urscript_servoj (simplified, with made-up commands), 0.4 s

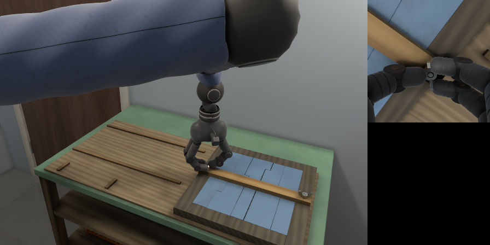R joints 107 44 -124 103 -66 6 4, 764 -324 54, 1 0 -100, -79 61 -1, 4, tips 0 -14 158, 15 10 160, -15 14 161. Torso joints 634. Base. Camera 133 -842 648, 63 62 -47, 71 -70 1
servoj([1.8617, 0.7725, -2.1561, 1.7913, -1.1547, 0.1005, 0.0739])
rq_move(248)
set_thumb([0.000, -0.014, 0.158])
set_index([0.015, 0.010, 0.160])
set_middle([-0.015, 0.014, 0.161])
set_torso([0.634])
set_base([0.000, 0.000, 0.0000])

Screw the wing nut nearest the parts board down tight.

servoj([1.8306, 0.7851, -2.1089, 1.7807, -1.1884, 0.0934, 0.4820])
rq_move(255)
set_thumb([0.000, 0.000, 0.148])
set_index([0.015, 0.000, 0.154])
set_middle([-0.015, -0.004, 0.150])
set_base([0.000, 0.000, 0.0001])
